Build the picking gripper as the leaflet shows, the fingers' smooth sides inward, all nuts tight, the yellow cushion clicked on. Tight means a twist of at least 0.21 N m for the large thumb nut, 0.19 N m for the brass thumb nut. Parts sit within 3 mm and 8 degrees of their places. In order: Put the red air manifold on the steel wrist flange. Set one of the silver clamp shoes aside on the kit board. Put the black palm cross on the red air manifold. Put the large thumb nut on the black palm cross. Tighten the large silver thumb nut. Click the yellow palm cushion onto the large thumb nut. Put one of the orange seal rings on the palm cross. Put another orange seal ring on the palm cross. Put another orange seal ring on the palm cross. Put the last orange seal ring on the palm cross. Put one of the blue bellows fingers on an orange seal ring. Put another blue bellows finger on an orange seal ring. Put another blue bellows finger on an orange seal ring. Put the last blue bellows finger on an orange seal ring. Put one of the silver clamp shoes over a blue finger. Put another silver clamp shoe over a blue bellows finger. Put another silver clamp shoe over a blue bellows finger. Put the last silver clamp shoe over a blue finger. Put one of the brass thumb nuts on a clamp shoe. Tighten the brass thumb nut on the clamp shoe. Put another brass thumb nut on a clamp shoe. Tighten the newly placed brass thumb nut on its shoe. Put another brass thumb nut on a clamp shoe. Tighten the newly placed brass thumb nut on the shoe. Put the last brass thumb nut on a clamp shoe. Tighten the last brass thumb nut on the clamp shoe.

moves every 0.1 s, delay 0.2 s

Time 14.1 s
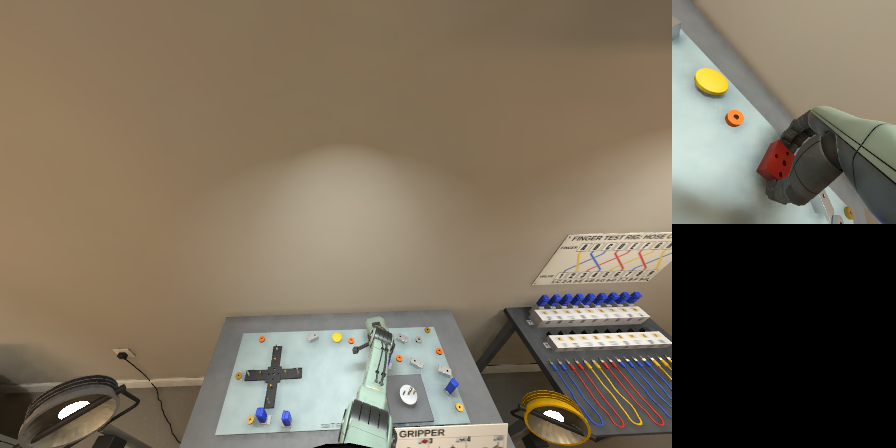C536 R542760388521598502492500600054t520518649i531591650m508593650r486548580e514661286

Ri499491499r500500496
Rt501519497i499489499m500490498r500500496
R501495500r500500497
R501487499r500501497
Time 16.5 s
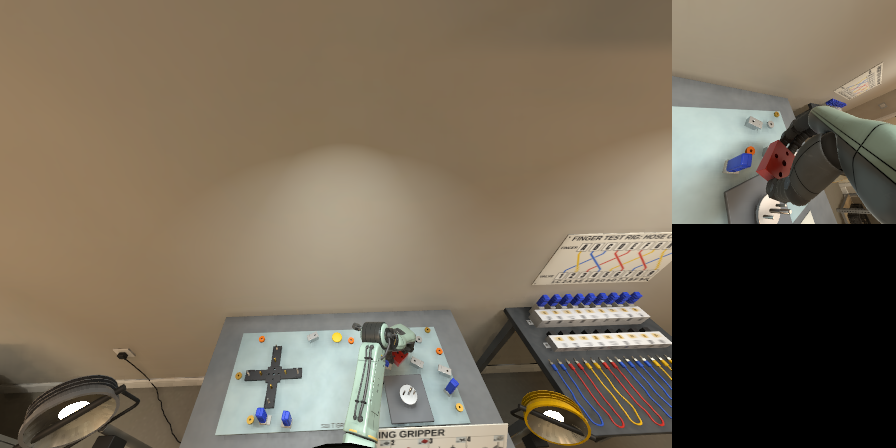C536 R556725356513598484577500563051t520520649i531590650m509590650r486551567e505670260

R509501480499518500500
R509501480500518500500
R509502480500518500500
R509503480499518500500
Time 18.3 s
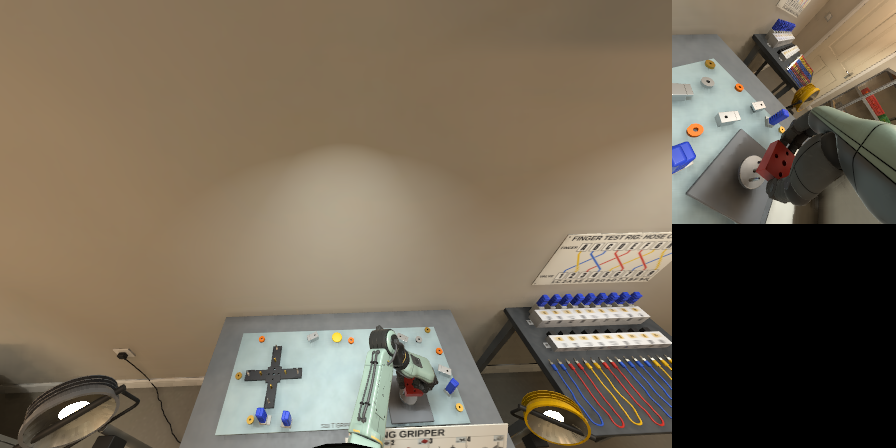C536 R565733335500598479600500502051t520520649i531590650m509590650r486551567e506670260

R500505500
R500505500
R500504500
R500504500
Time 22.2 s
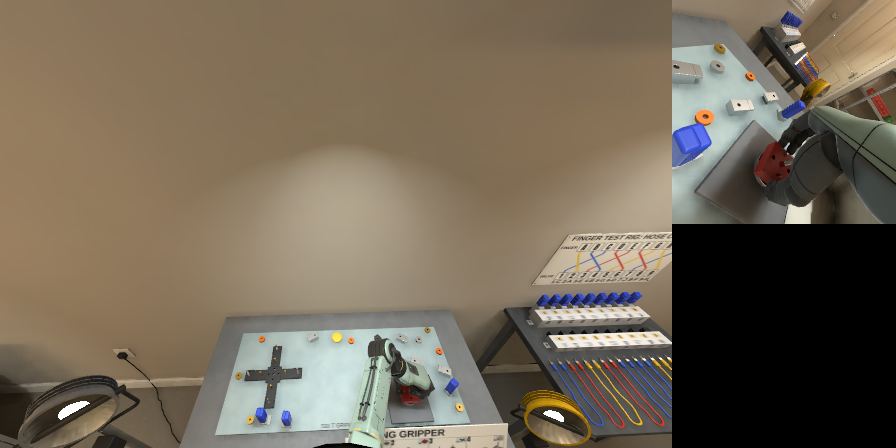C536 R565747335501598479600500504059t520515649i531594650m508594650r486551567e507670263

R500489499r500500507
hold
Rr500500503
hold
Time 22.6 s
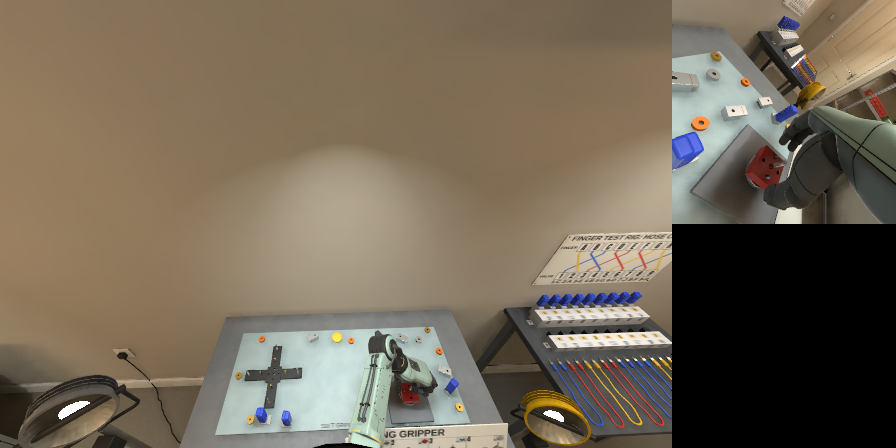C536 R565741335501598479600500504070t520511649i531600650m508601650r487548578e507670261

hold
Rt500498501i499504501m499494498
Rt500490501i496512501m498478488
Rt500482500i494515501m499457463
Rt500480498i493518498m500461453
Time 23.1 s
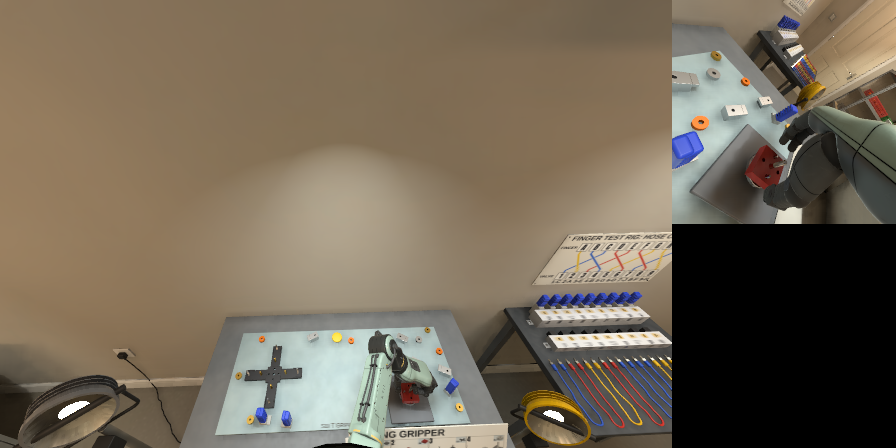C536 R565741335501598478600500504071t520510649i530604651m508596648r487548580e507670261

Rt500486498i493512497m502479457
hold
Rm500499490
Rm500500497
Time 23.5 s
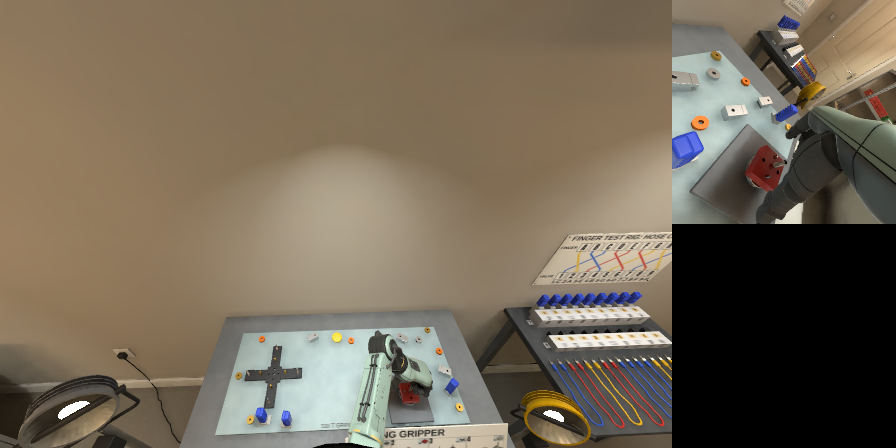C536 R565741335501598478600500504082t519487648i521624649m508553595r487548580e507670261

hold
R501498501500499500500t500504502i500492502
R502493504500497500500t500508502i499488502
R503491507499494500500t500510501i499487501
R504492510499490500500t500510500i500489500
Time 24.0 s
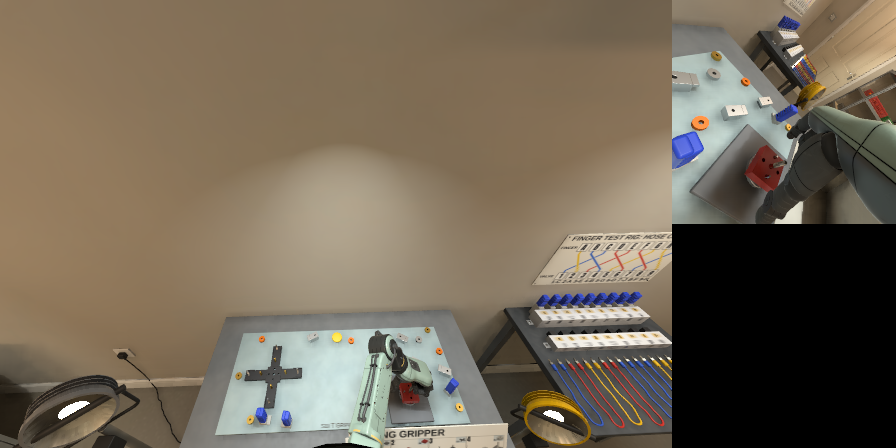C536 R565741335501598478600500504081t520488648i520623649m508552590r487548580e507670261

R506494513499487500500t500509499i500490499
R507496516499485500500t500510500i500490500
R508497518499484499500t500510500i500490500
R508499518499483499500t500511500i500490500
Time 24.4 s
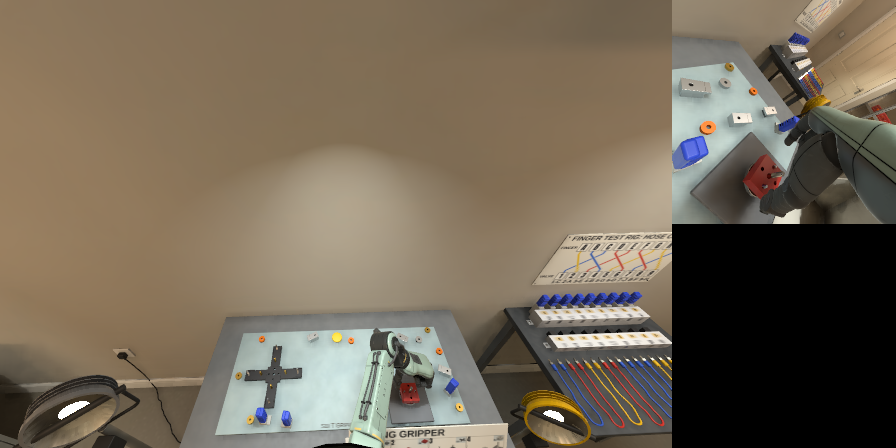C536 R567737339504597477598500518059t520501649i520606650m508552590r487548580e507670262

R507499518499483499500t500510500i500489500
R507499518499483499500t500510500i500490500
R508501517499483499500t500510500i500495500
R508502517499483499500t500505500i500499500
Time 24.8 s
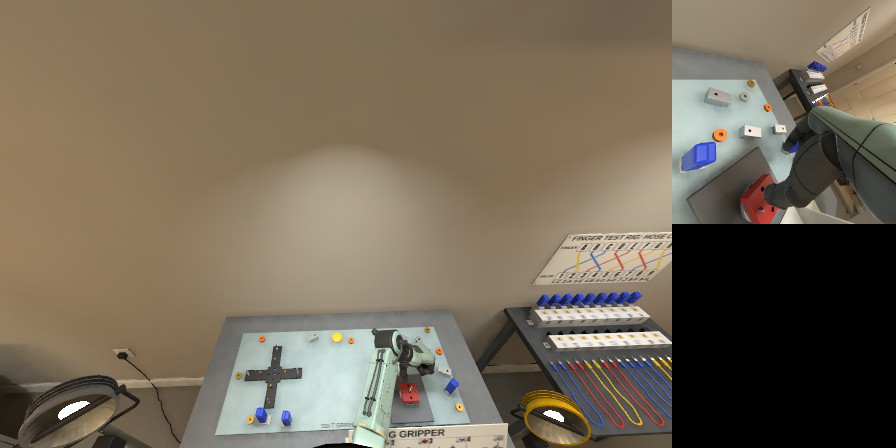C536 R571737347511597477590500543039t520514649i520593650m508552590r487548580e508669264

R508503517499483499500i500494499m500500499r500500499
R508504517500483499500t500499500i500499500m500500501r500501500
R508506517500483499500t500503500i500499500m500500501r500500501
R507510517500483499500i500499500r500500501
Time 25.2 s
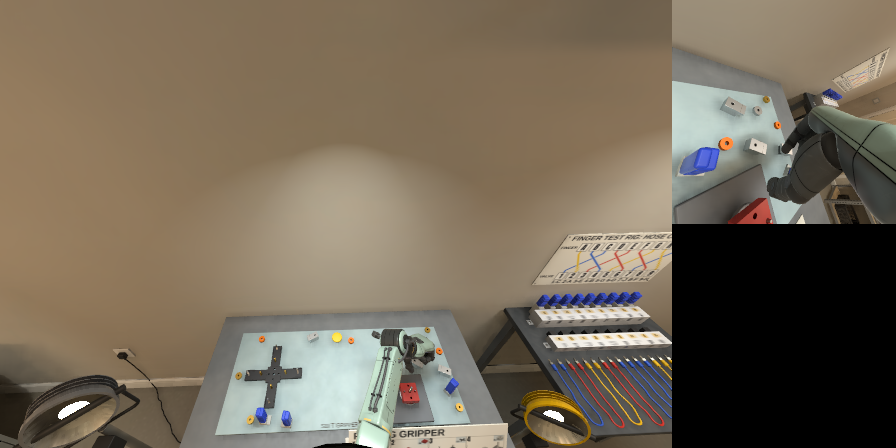C536 R575737355518596478576501565028t520522649i520587650m508552589r487548580e511668266

R507515516500484499500t501510498i501491498m500500497r500500498
R506522512500487499500t500502500i500499500m500501500r500500499
R503526508500491499500t500504500i500498500m500501500
R501523504t499498501i499504501m500500502r500500501
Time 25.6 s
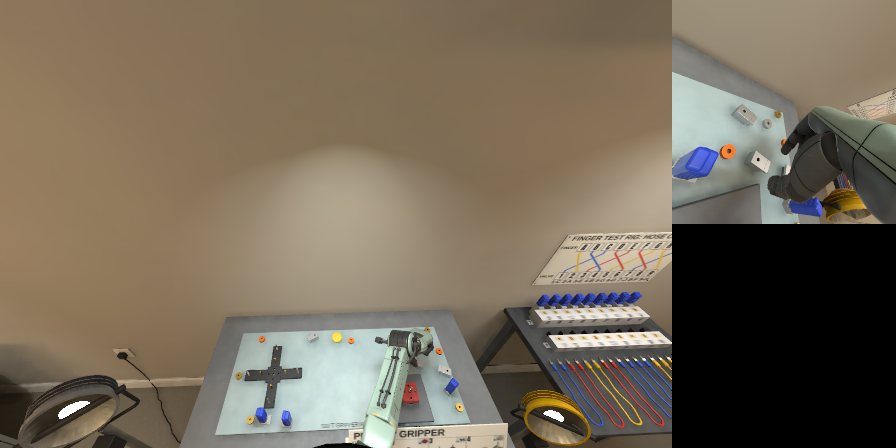C536 R579742363525595482558501582022t520527648i520583649m508552589r487549580e514667270

R500517501501499500500
R500508500
hold
Rt500499500
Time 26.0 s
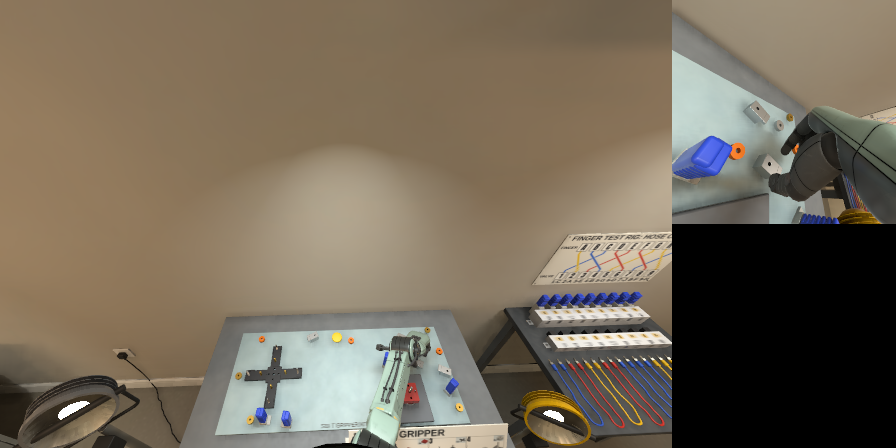C536 R579751365527595484551500586021t520528649i520585650m508552590r487549579e516665274

hold
hold
hold
R500508500
R500515500
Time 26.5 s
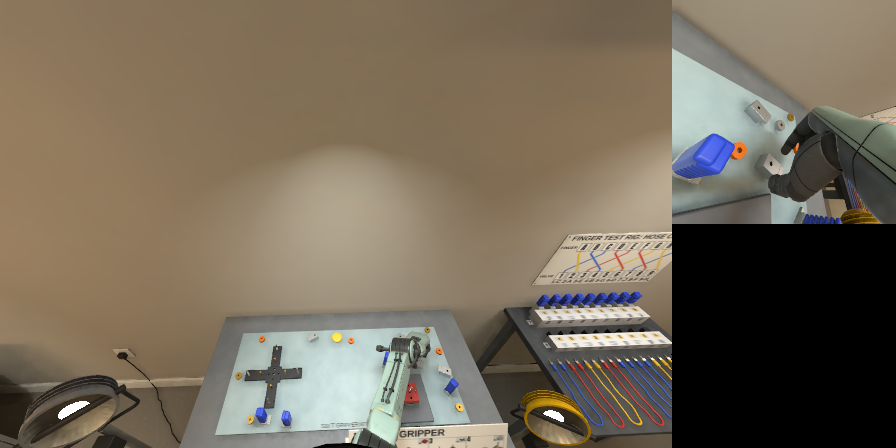C536 R580752365527595484551500586023t519527649i520585650m508552590r487549580e516665274

R500516500
R500513500
R500507500
R500502499
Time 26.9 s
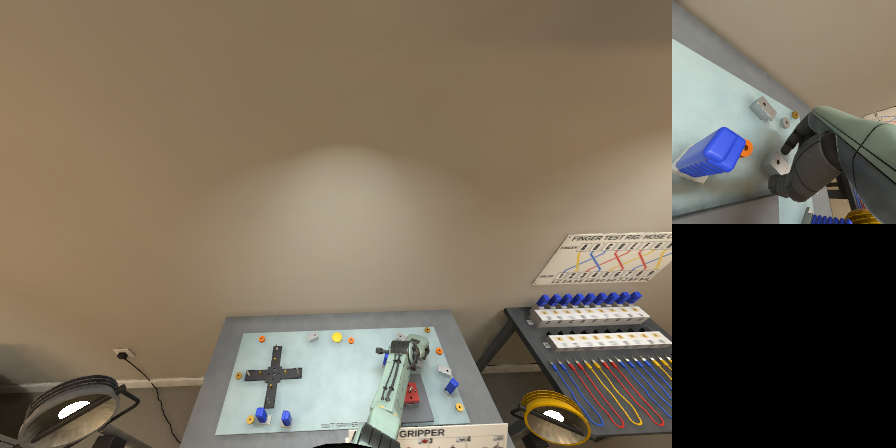C536 R580757365527595484551500586023t519527649i520585650m508552590r487549580e518664276

R500500499
hold
Rt500503500i500499500
Rt500506500i500496500
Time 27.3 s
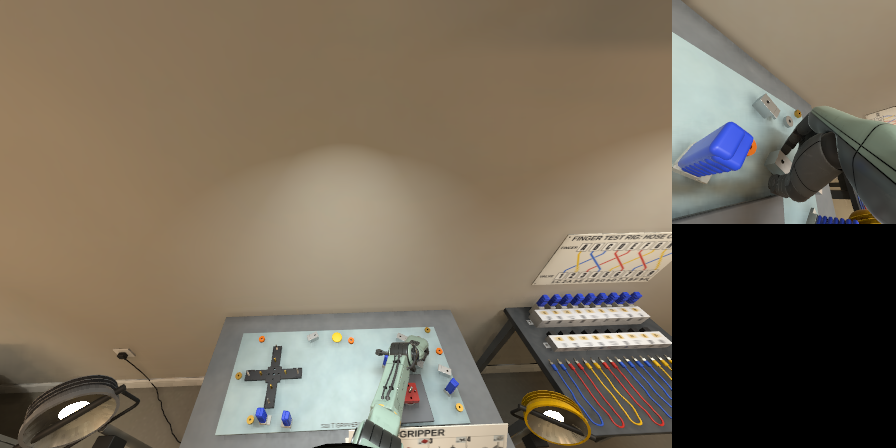C536 R580759365527595484551500586023t519527649i520585650m508552590r487549580e518664277

hold
Rt500505500i500495500
Rt500505500i501495500
Ri501495500
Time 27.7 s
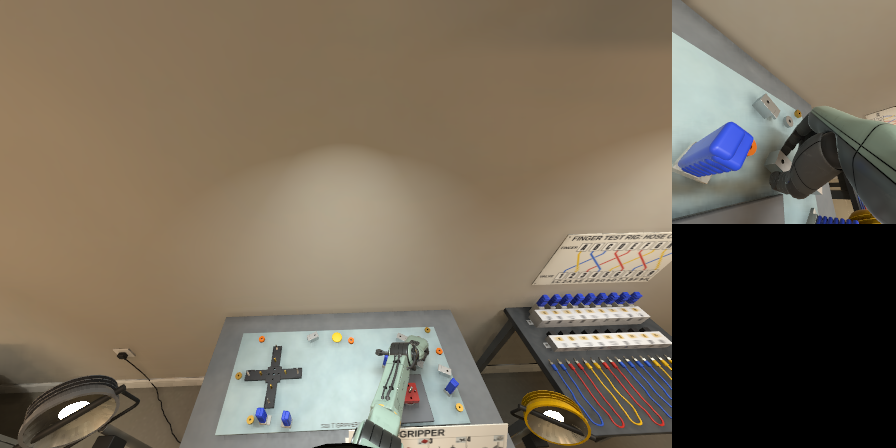C536 R580759365527595484551500586016t520532649i520582650m508552590r487549580e518664277

Rt500504500i501495500
Rt500503499i500498499
Rt501509497i501492497m500500497r500500498
Rt501516495i502486495m500499496r500500496
Rt501517495i502483495
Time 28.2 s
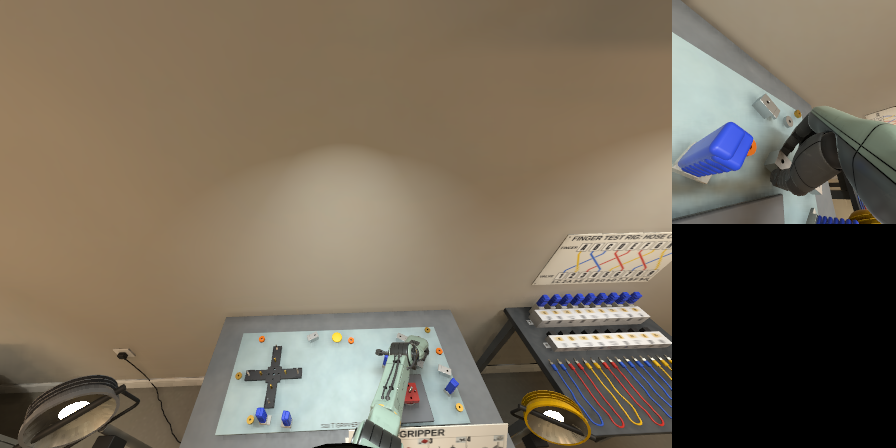C536 R580759365527595484551500586010t520535649i521578650m508552590r487549580e518664277

Rm500500496r500500496
Rm500500496r500500497
Rm500500496r500500497
Rm500500496r500501497
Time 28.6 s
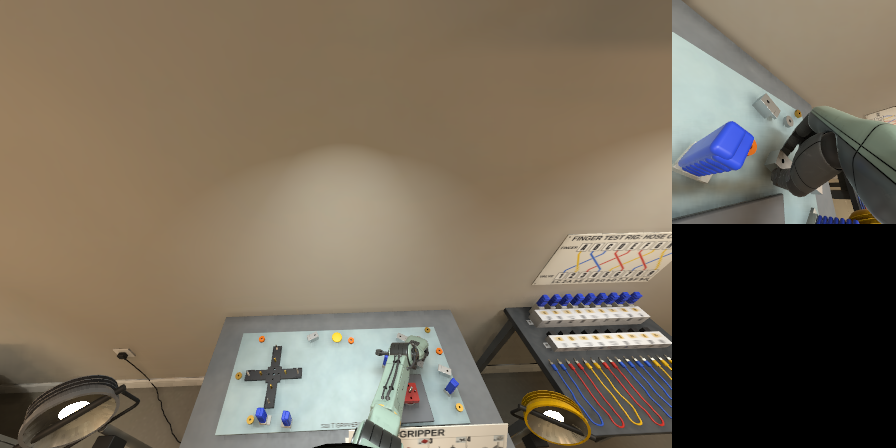C536 R580759365527595484551500586008t519537648i521576649m508552585r487549575e518664277

R500498500
R499491500t502517495i502485496m500500496r500501497
R498482500
R495471500m500501497r500501497
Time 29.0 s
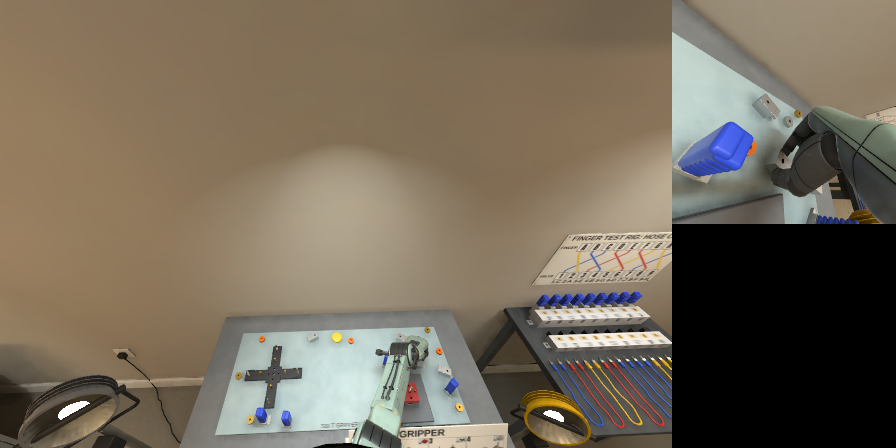C536 R580758365527595484551500586008t519537648i521576649m508552580r487550571e518664277

R490463499500499500500
R479461498500498500500
R468462497499497500500t502516495i503484495m500501499r500501499
R458470496499496500500
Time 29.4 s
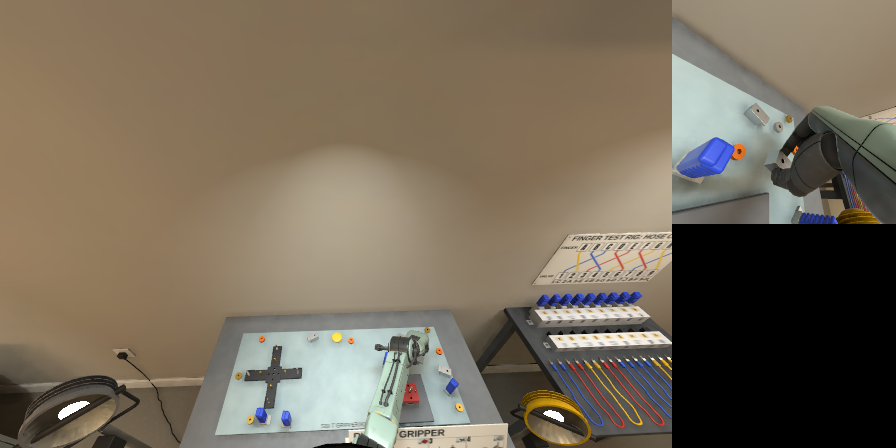C536 R577747365527595485550500587008t520537648i521577650m508553577r486551568e514667271

R453479496499495500500
R449487495499494501500
R448491495500494501500
R447496495500495500500
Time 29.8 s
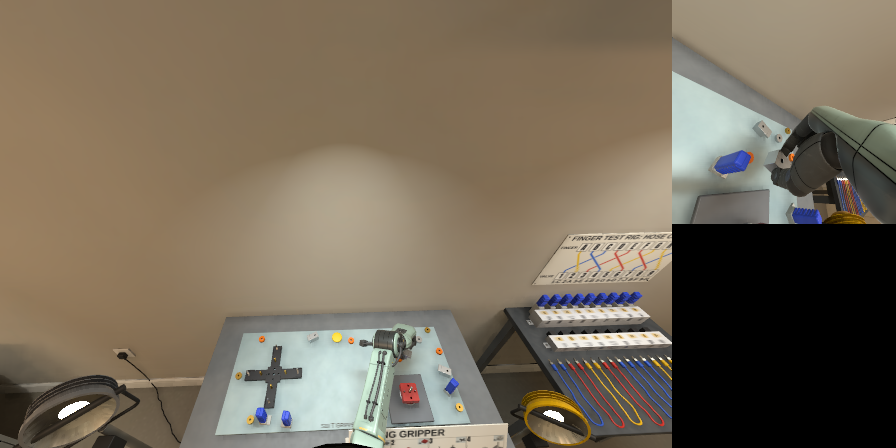C536 R561733363529595486545500589009t520538648i521577650m508554576r486552567e507670261

R447499496499495500500
R447502496499494501500
R447505495500494501500
R447510495500495501500
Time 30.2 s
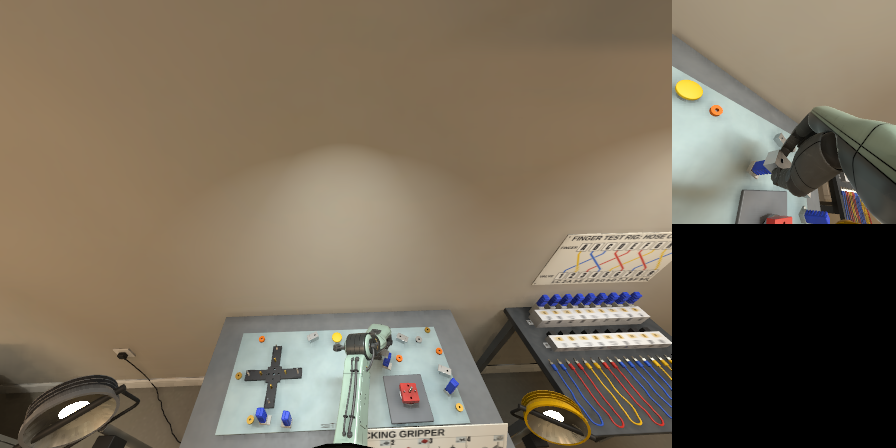C536 R538731361530595489537499593009t520538648i521577650m508554576r486552567e501672253

R449515495499495501500
R454524496499495501500
R460532497500496501500
R473536498500497501500
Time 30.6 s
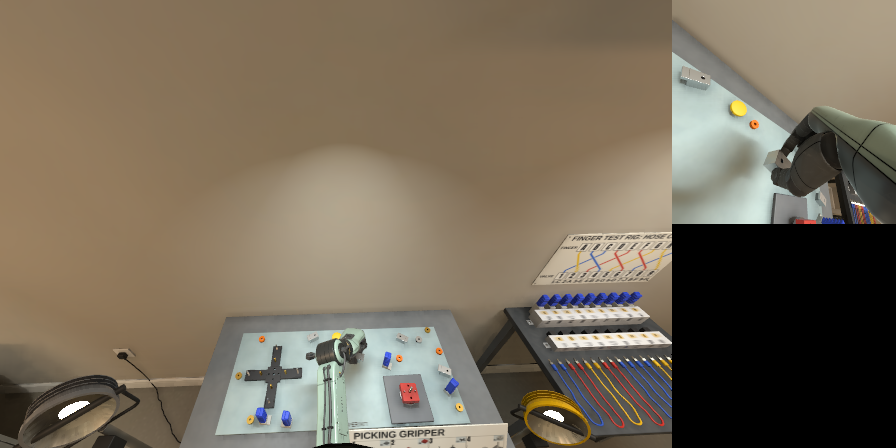C536 R515735359531595491529500596009t520538648i521577650m508554576r486552567e499672249

R485536499500498501500
R493530500
R498522500
R500511500
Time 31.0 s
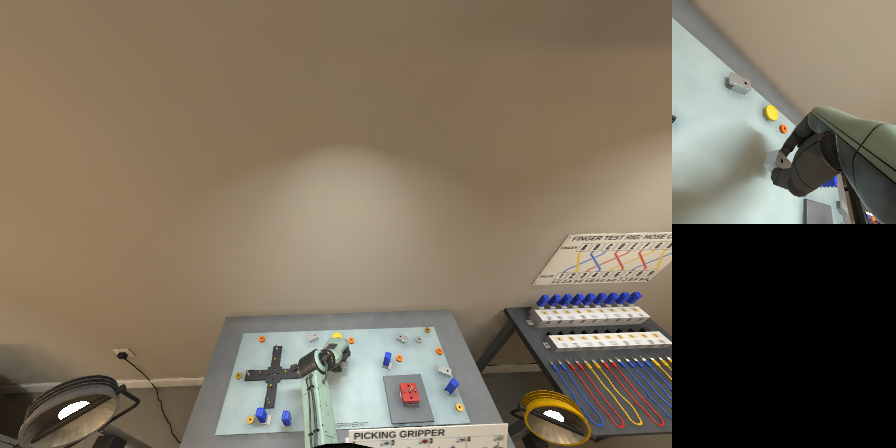C536 R503749358531595492525500597009t520538648i521577650m508554576r486552567e498672251

hold
hold
hold
hold
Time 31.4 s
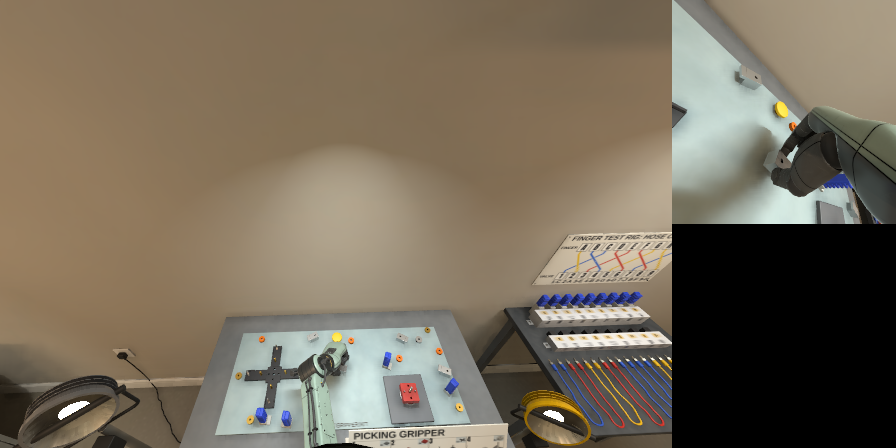C536 R502755358530595492525500597009t520538648i521577650m508554576r486552567e497672252

R500500500
R500501500
R499502500
R499504500501500500500
R500505500
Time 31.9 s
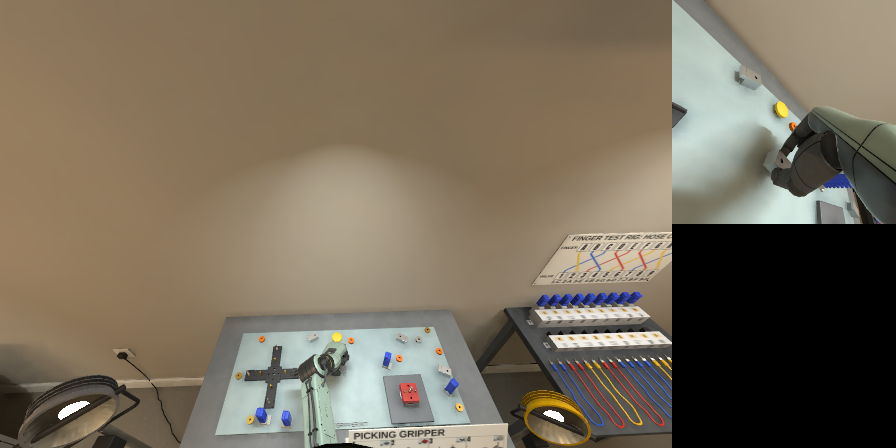C536 R502756358530595492525500597009t520538648i521577650m508554576r486552567e497672252

R501505499
R500504500
R500505500
R500504500
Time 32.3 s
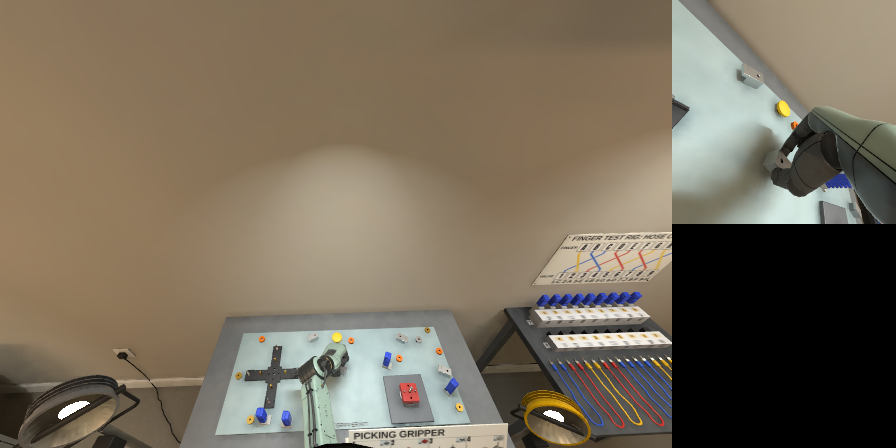C536 R502758358530595493525500597009t520538648i521577650m508554576r486552567e497672253

R500500500
hold
Rt503516495
hold
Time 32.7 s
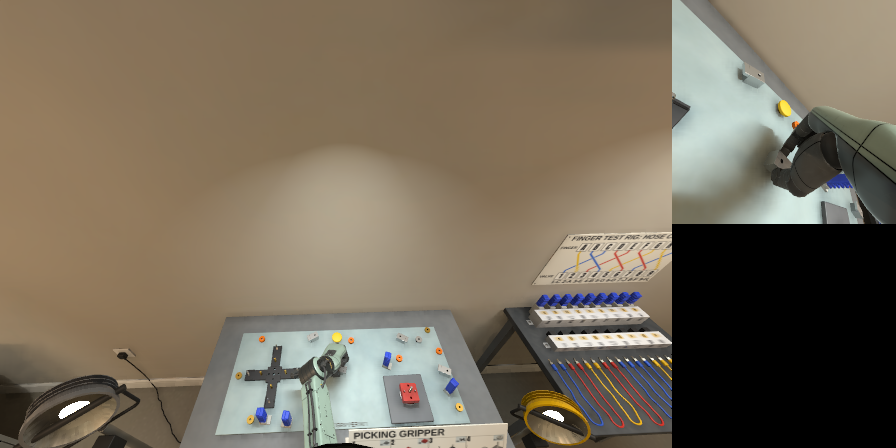C536 R502758358530595493525499597009t520537648i521576650m508554576r486552567e497672254

hold
hold
Rt502515496
R500500499t501507498i501493498
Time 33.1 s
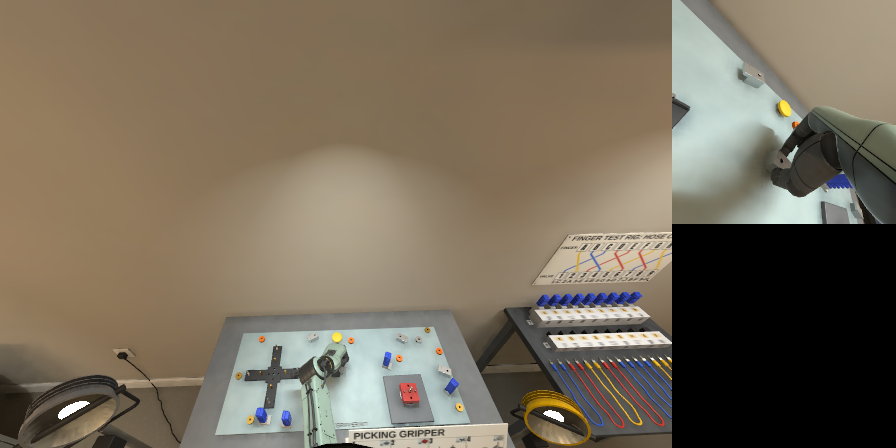C536 R502758358530595493525499597009t520537648i521576650m508554576r486552567e497672253

R500499499t500500499i500501500
Rt500499500
hold
R500498501t500499500i500500499
R500497501t500499500i500501500
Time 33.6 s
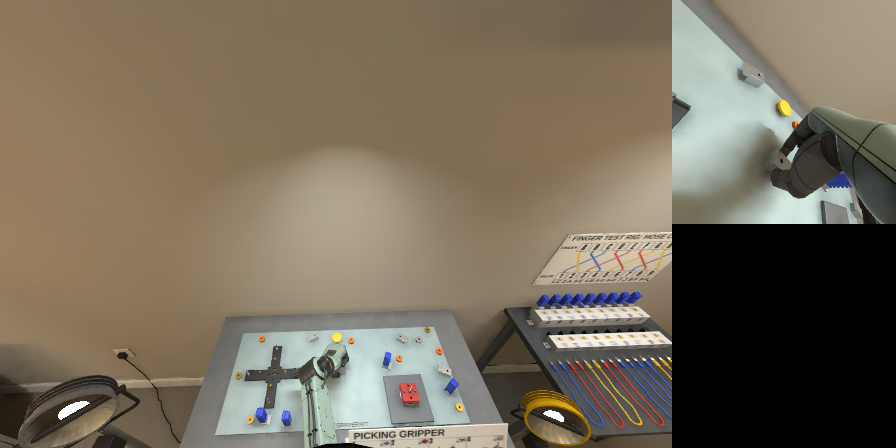C536 R502758358530595493525500597011t520535648i521578650m508554576r486552567e497672253

R500492500t500494500i499506500m500500501r500499501
R500486499t500492500i499507500m500499506r500498506
R500483500t500494500i499505500m500500507
R500484500m500500507r500499507
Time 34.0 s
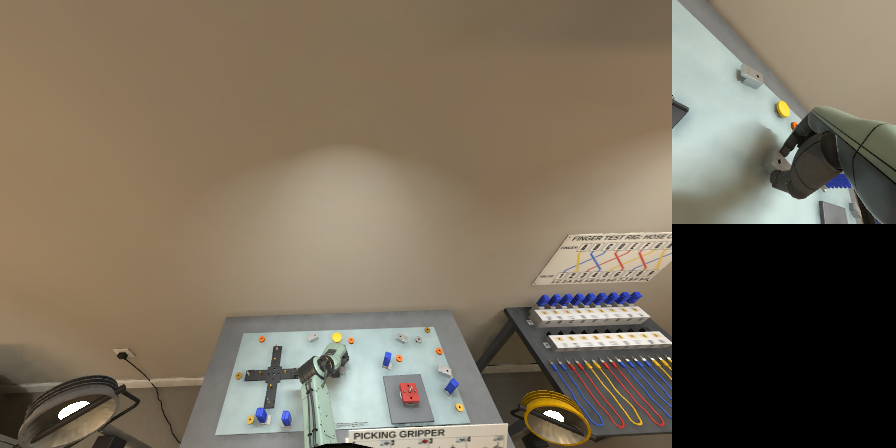C536 R502756358530595493525499597015t520533648i521580650m508554576r486551567e497672252

R500491500m500500507r500499506
R500497500m500499506r500499506
hold
Rm500500502
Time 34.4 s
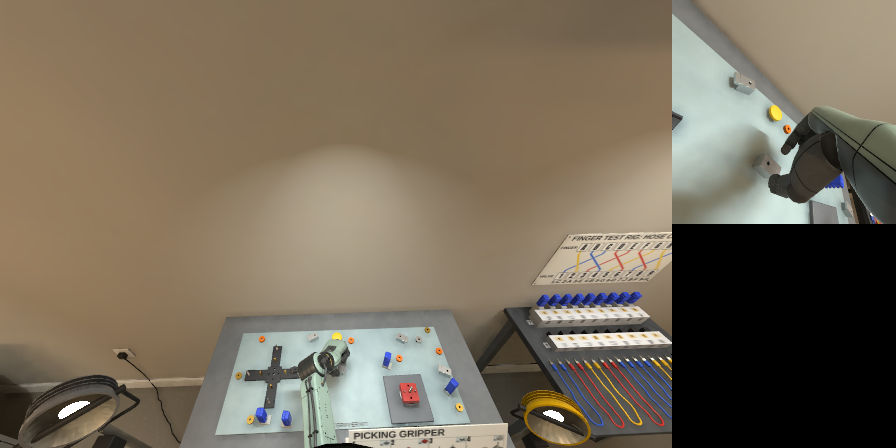C536 R502750358530595493525499597023t520527648i520585650m508553585r487549576e498672250

R500499500t499497500i499503500
R497492500500499501500t499493500i499507500
R493484499t500490500i500509500
R481481498500498502500t500489500i500510500
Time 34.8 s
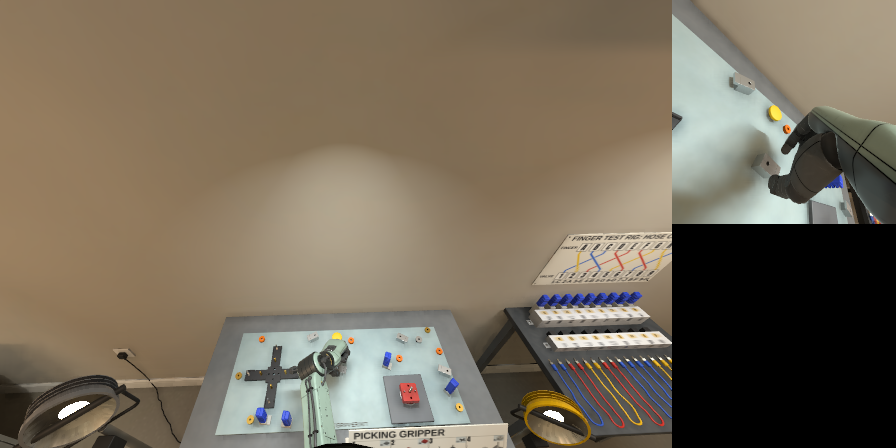C536 R502749358530595493525500597025t519525648i520587650m508553589r487548579e498672250

R468482498501496504500t500489500i500511500
R458487498501494506500t500489500i500511500
R452492497501493507500t500489500i500511500
R450495497500493508500t500489500i500511500
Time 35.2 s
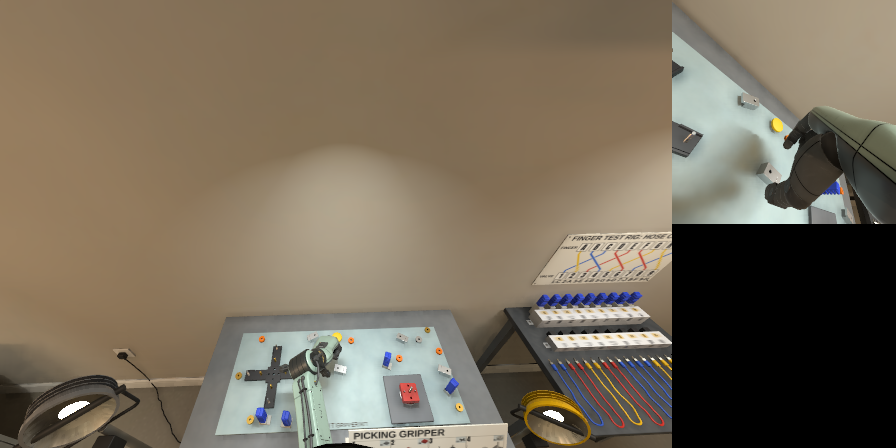C536 R491742357526596495520499598045t519512648i519601650m508553589r487548579e498672248

R449497497500493508500t500489500i500510500
R449499497501493508500t500489500i500510500
R448501497500493508500t500490500i500507500
R448502497500493508500t500492499i500507499
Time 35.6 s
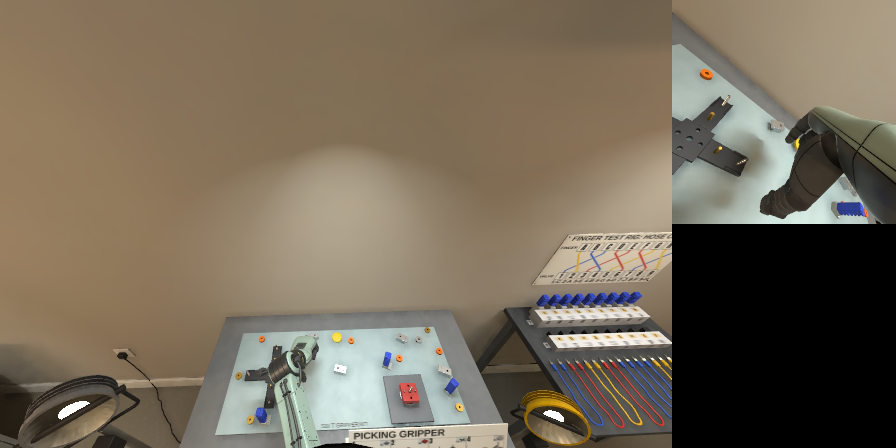C536 R469740356516599499509500600067t519498648i519615650m508553589r487548579e497672248

R450504498500494508500
R456509498500494508500
R463513498499495507500
R478516498499497504500
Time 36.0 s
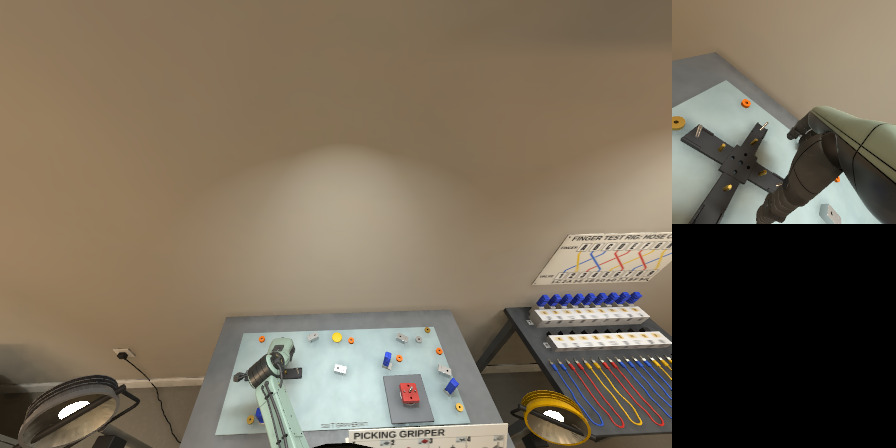C536 R446741355506600500500500600081t519488648i519624649m508553589r487548579e493672252

R491515500
R498510500
R500503500
R500500500501500501500
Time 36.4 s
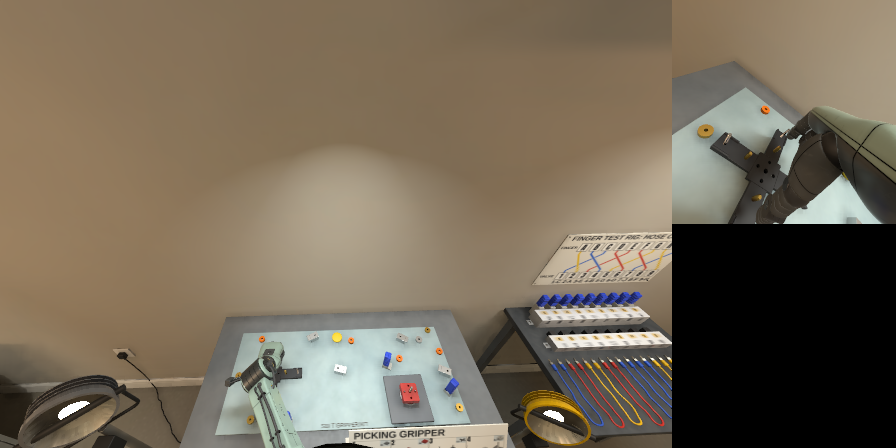C536 R438748354501600499496501600081t519488647i519624649m508553589r487548579e490671255

hold
hold
R501506500
R501512500
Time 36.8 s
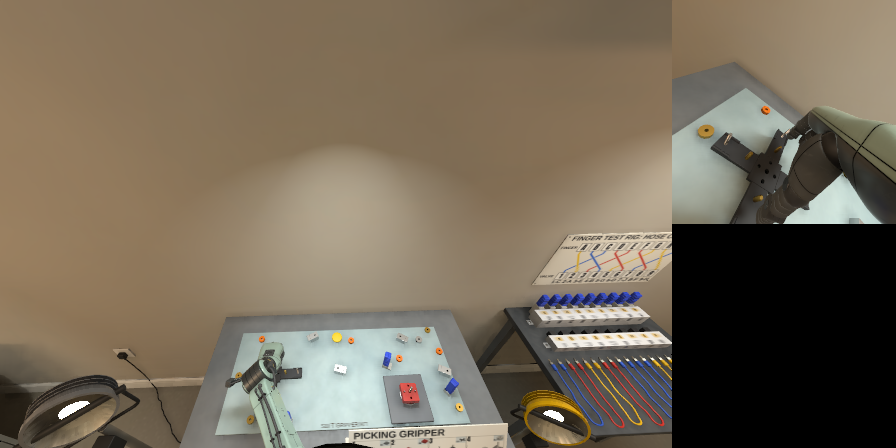C536 R438748355500600500496500600081t519488647i519624649m508553589r487548579e490671255

R500515500
R500515500
R500513500
R500509500
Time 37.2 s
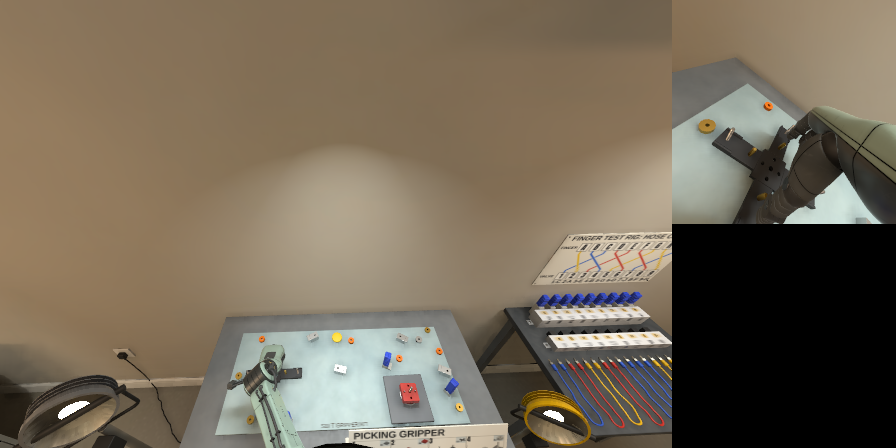C536 R438753354500600500496500600081t519488647i519624649m508553589r487548579e490671256

R500505500
hold
hold
hold
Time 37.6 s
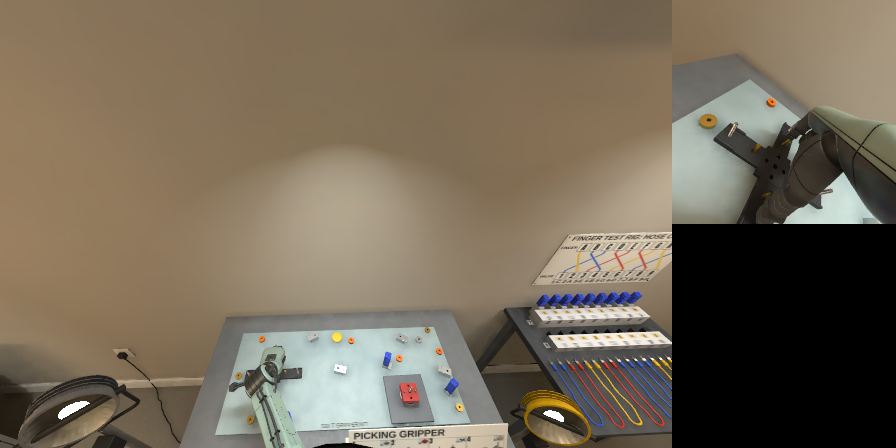C536 R438757355500600500496500600081t519488647i519624649m508553589r487548579e489670257

Rt500508501i500497501
Rt500509501i500495501
Rt500508501
Rt500506500i500495500
Rt500501500i500495500
Rt500502500i500499500
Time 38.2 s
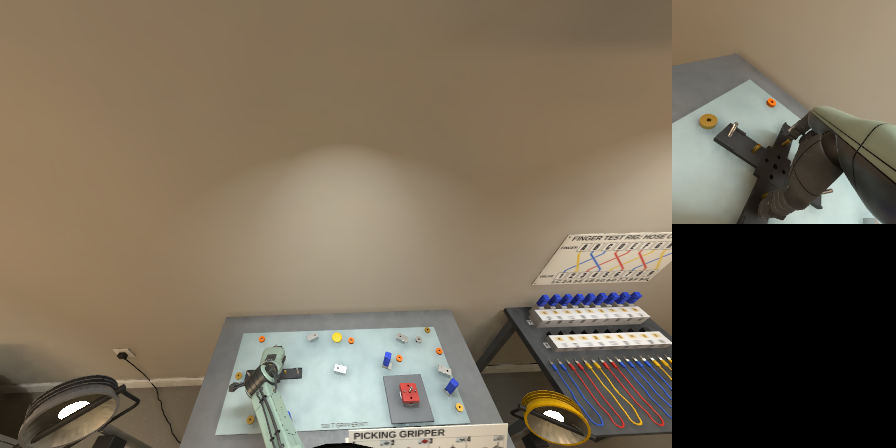C536 R438757355500600500496500600071t519496648i519619650m508553589r487548579e489670257

Rt500507501i500494502m500500499r500500499
Rt500514502i500489503m500500496r500500496
Rt501517502i501485503
Rm500500496r500500496
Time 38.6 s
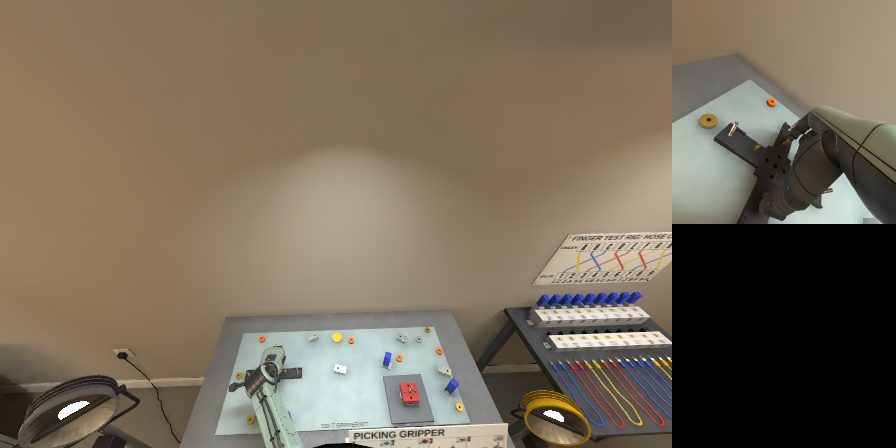C536 R438757355500600500496500600068t519497648i519617650m508553589r487548579e489670257

Rt501515501m500500496r500500497
Rm500500496r500500497
Rm500500496r500501497
hold
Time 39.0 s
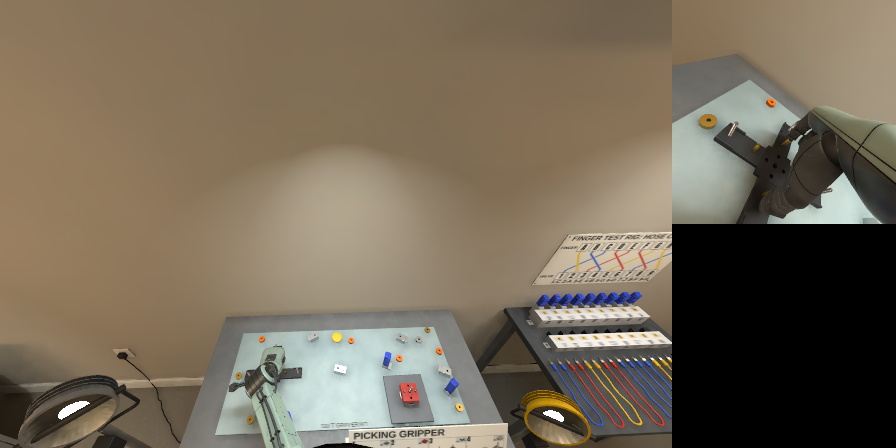C536 R438756355500600500496500600067t519499649i520616651m508553583r487549574e489670257

Rm500500496r500501497
R500495500
R500486500m500501497r500501497
R503473500
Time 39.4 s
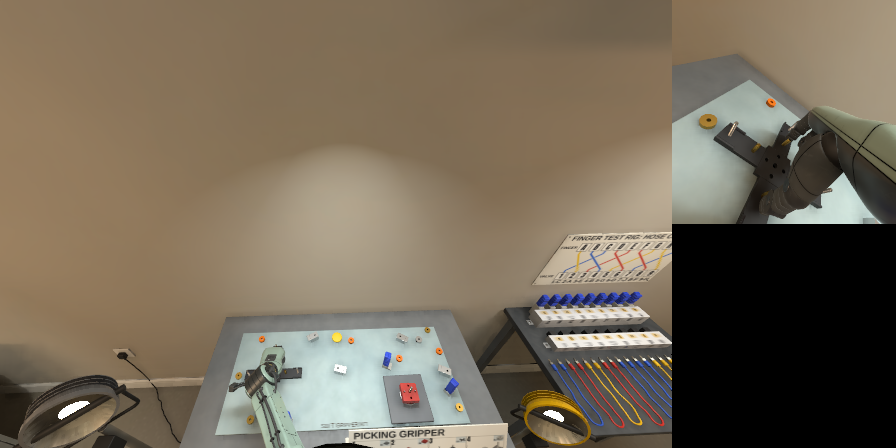C536 R438756355500600500496500600067t519499649i520617651m508553578r487550570e489670257

R507461499
R515456498r500501499
R526457496
R537462494
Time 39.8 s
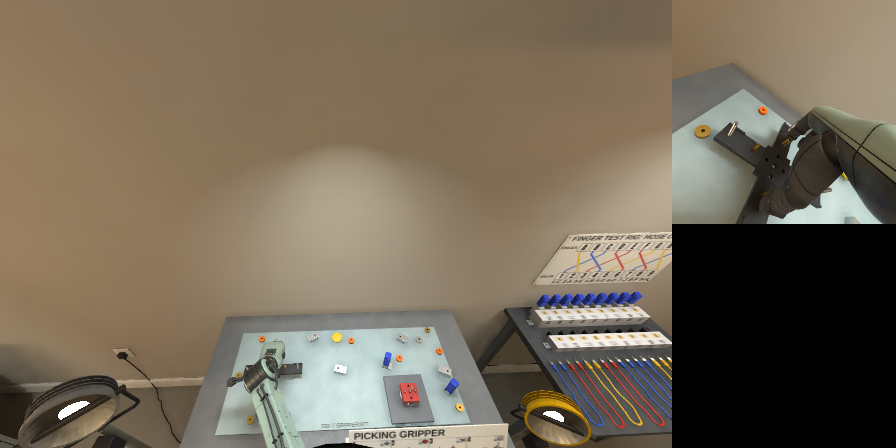C536 R440743354500600501496499600067t520499649i520617651m508554576r487551568e492671253

R545470493
R550478493
R553484492
R554488492
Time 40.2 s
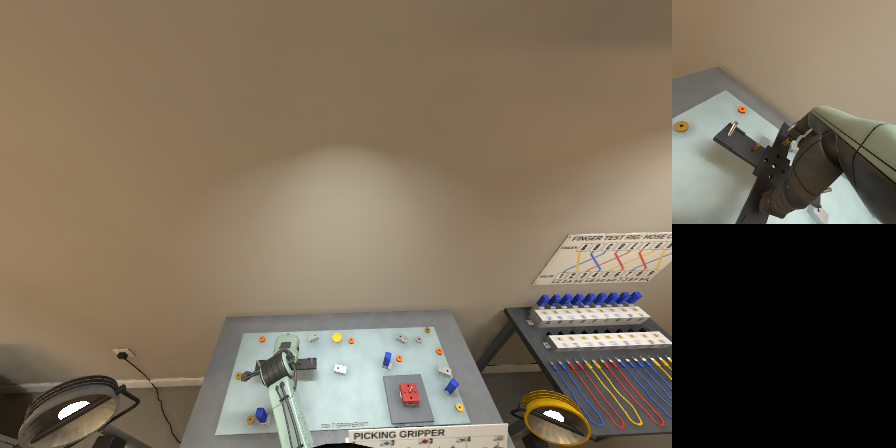C536 R457729351500600501496499600067t520499649i520617651m508554576r486551567e498672244

R554490492
R554492492
R555495491
R555496492
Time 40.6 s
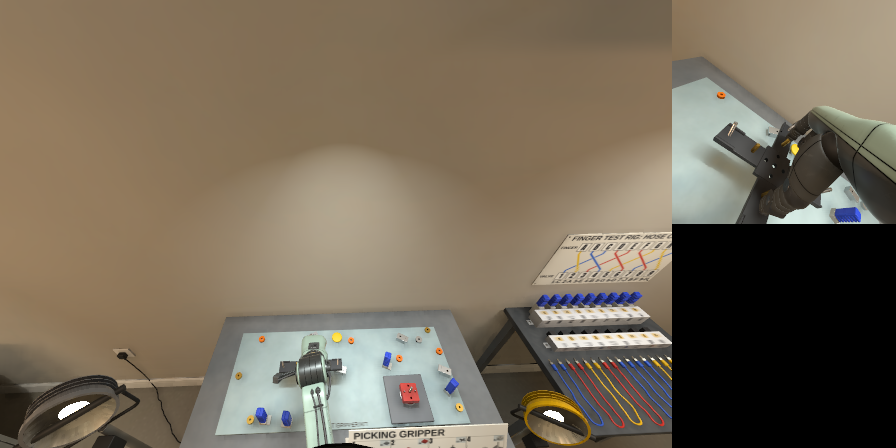C536 R480724348500600500495500600067t520499649i520617651m508554576r486551567e501672234

R553497492
R552497492499501499500
R552498492
R553499493
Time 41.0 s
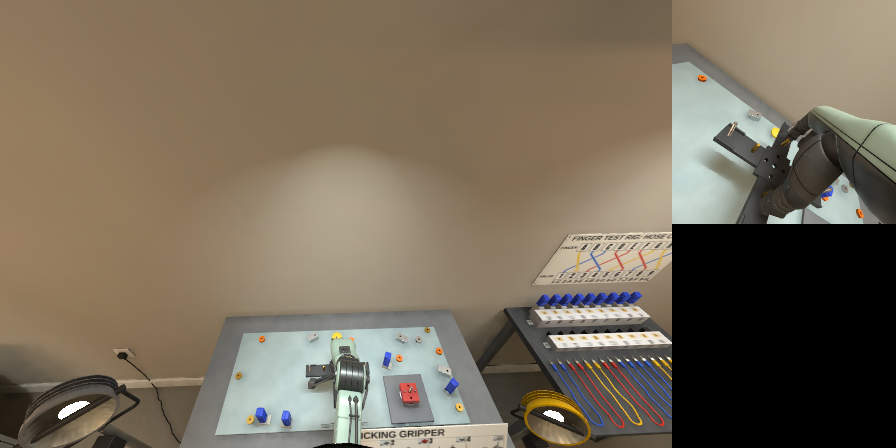C536 R504722344499600500496500600067t520499649i520617651m508554576r486551567e498672229

R554499492
R555500492
R555501492
R555501492
